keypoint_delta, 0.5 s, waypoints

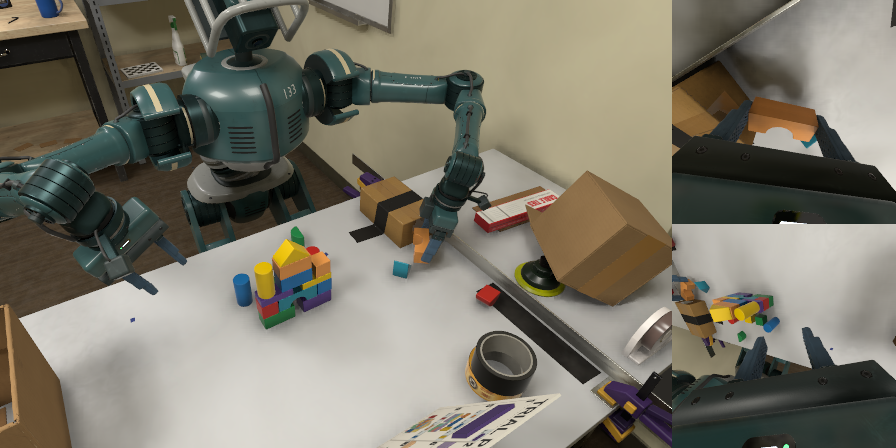R -264 496 499, 30 91 28, -65 41 -65, 50. L 207 689 788, -23 97 4, -11 1 -99, 85. Base. Camera 744, 0 63 78, 100 0 0

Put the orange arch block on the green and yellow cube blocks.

R584476576510435563550474565 L437406499490496509551511471 B500500500
